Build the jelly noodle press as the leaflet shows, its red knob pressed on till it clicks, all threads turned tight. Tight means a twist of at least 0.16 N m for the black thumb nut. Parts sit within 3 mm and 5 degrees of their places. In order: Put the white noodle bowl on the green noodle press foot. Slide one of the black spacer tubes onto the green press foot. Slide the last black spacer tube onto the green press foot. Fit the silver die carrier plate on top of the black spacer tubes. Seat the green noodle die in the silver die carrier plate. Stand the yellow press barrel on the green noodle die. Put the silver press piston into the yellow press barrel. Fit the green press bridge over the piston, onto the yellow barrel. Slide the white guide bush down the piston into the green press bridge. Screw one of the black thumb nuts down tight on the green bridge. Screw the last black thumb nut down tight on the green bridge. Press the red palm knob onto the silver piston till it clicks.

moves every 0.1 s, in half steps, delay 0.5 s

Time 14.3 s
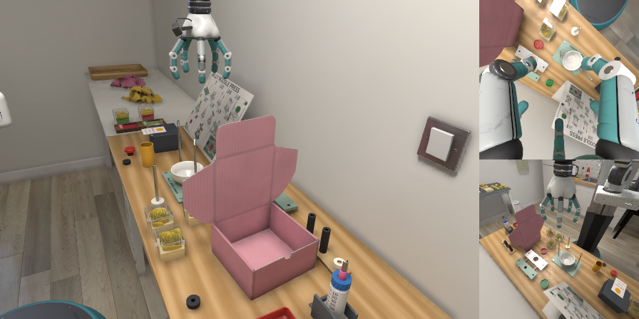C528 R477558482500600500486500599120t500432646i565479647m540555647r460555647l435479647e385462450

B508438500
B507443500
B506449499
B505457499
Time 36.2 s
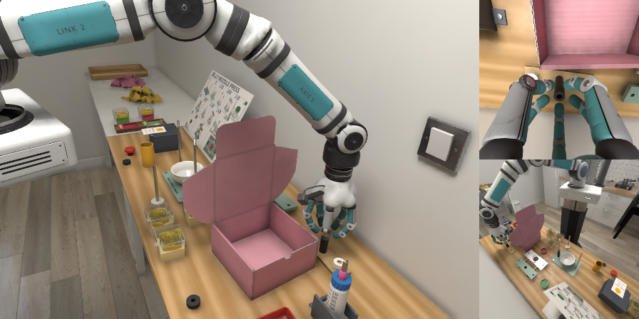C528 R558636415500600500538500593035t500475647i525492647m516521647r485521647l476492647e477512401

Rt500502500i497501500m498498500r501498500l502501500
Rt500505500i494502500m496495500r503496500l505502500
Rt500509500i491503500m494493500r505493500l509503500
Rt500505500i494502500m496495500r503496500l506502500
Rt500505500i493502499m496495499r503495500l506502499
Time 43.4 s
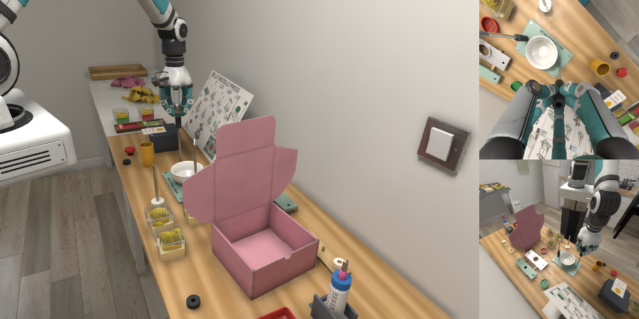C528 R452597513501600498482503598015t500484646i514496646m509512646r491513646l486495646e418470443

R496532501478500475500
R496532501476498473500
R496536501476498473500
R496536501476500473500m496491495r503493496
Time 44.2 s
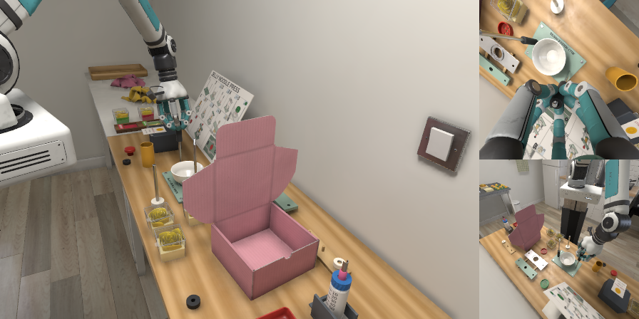C528 R452611514520596480484524596015t500484646i513495646m508512645r491513646l485495647e416480453

R499562496488500488500
R499576496t500510495i493507496m493492496r502495499
R501568496
R501548496
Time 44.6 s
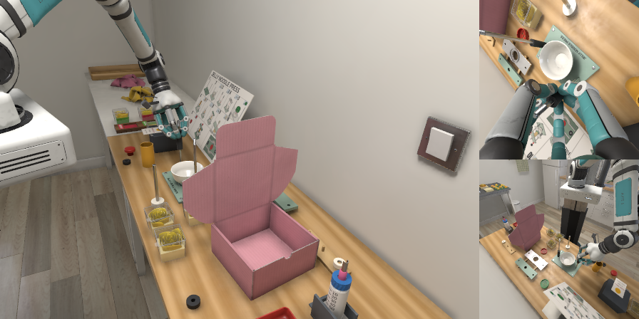C528 R451620514539584462492544589016t500482647i512493645m510512645r490512645l483494647e410497465

R501530496i494507496m493490494l518504489
R501520496
R501510496
hold
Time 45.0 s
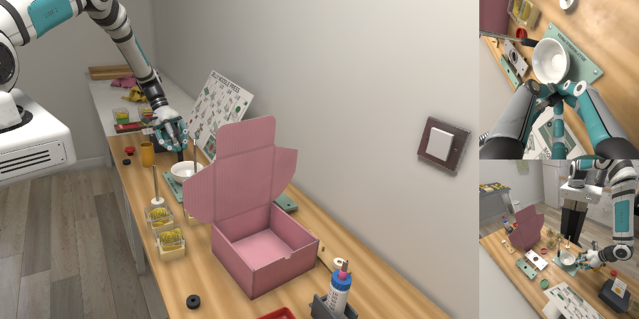C528 R451632514543580458494549587017t500482647i512493645m510513646r490512645l483494647e409508469

hold
hold
Rt500505497i497504498m496495497r501497499l509503495
R501496496t500499500i499500500m500499500r500499500l501500500
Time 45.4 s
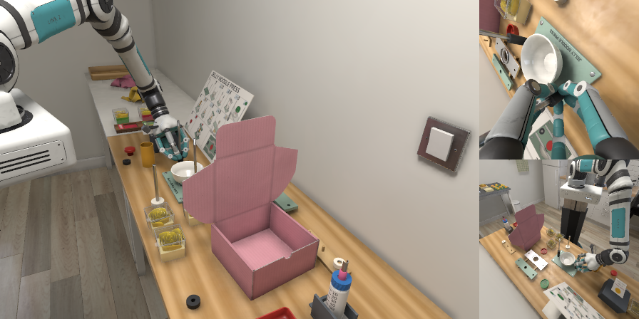C528 R451639514543580459494548587018t500482647i513494645m510513646r490512646l483493647e410514471

Ri501500500m501500500r500501500l499500500
R499494496t500499500m501501500r500501500
R499494496i501500500r499501500l500500499
R499490496t500499500i501500500m501501500l499499499
R500468498t500495500i505498500m503504500r496504500l495498499
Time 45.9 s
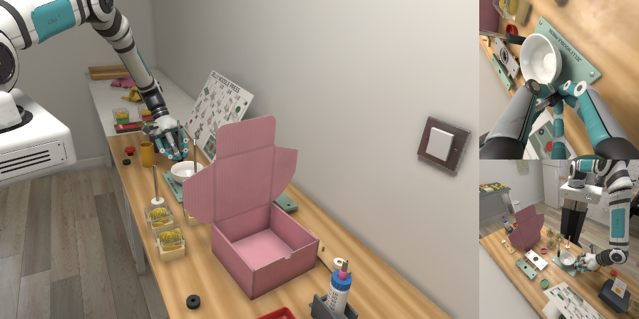C528 R451639514543580459494548587018t500482647i513494645m510514646r490512646l483493648e410514471

R500442498t500494500i508498500m505506500r495507500l493498499
R502414498503500504500t500496500m504505500r496506500l496499500
R501402496507500509500i506500501m502503500r498504500l498500500
R503414495517500518500r500501500
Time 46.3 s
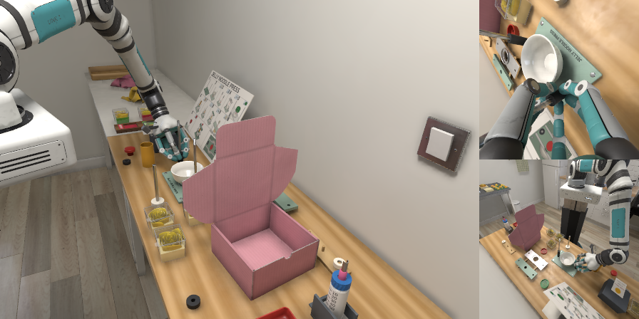C528 R451638514543580458494549587021t500480647i514494646m511515647r489514646l481493648e410514471

R505436493526500528500t500500499m499500500
R507446491529500534500
R507448491530500536500
R505450491532502536500
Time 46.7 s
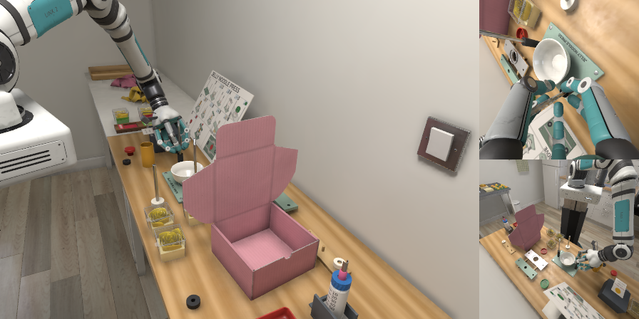C528 R451627514543580459493548587033t500475647i520492646m515520647r485519646l476491647e409505468

R505452493529502534500
R505452495522500525500
R503456495514500516500
R499472496509500509500
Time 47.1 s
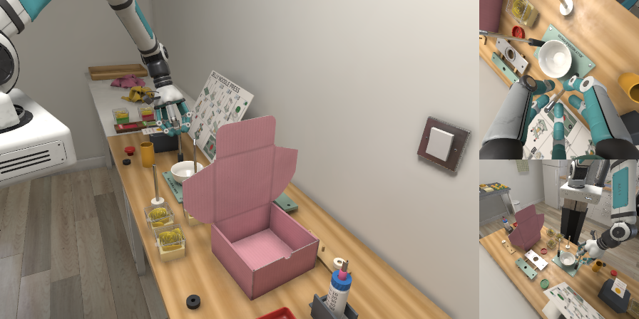C528 R452611513524594477485528595034t500475646i523492647m515521647r485520646l476492647e415481454

hold
R500498498
hold
Ri501500500r500501500
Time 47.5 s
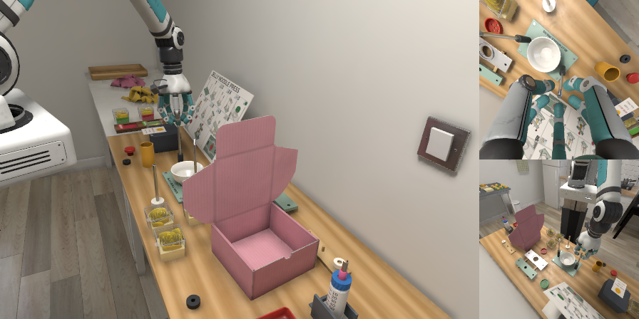C528 R452602513504600494482507598034t500475646i523493647m514521647r485520646l476492647e418473446

Rt500491503i513496504m506507503r495508503l487496504
Rt500470507i536488507m518524506r482525506l459487505
Rt500453504i567478496m531541503r470542503l437480497
Rt500446497i569477486m533545497r468545497l431478484
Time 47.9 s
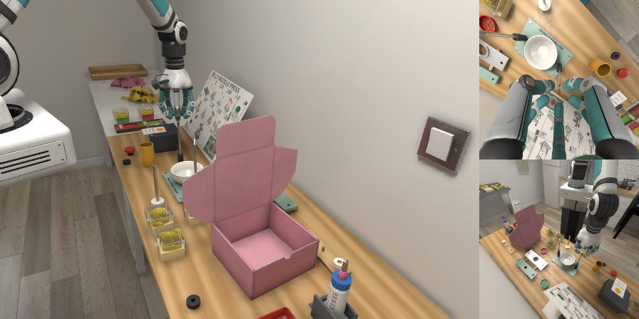C528 R452599513501600498482502598034t500475646i523493647m514521647r485520646l476492647e419471443

Rt500461494i556482477m524533494r477532494
Rt500479495l475492487
Rl487496491
Ri507498494m501502499l490497492
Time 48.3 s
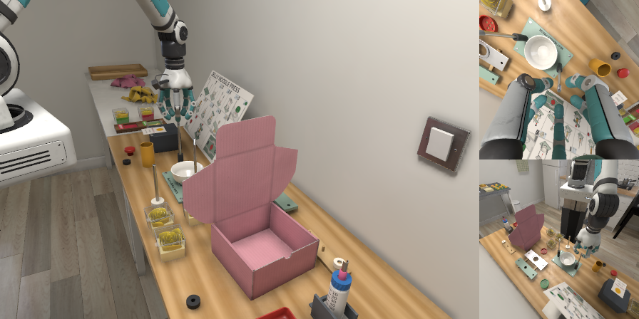C528 R452599513501600498482502598052t500465650i535489651m520527650r480527649l463488651e419471443

Rr499501500
R502496498500502500500t500503500m499499500r501498500
R509486495500508500500t500507500m497496500r503495500l498499498
R519476493500514500500t500509500m495493500r505492500
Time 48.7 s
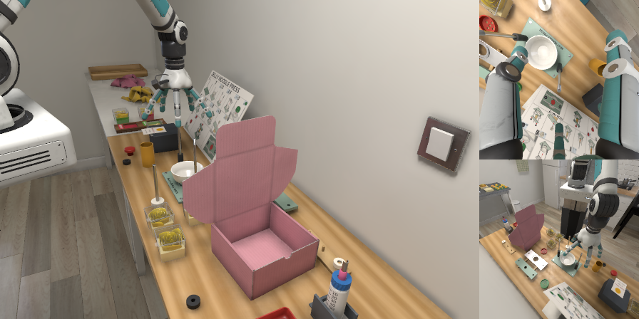C528 R452599513501600498482502598158t500411647i606466635m552571648r449570647l397467637e419471443

R543482490500524500500t500510500m494492500r506492500
R564498484500534500500t500509500m494492500r506491500
R578516482500540500500t500507500m494491500r507491500
R584526482500540500500t500506500m494492500r507491500
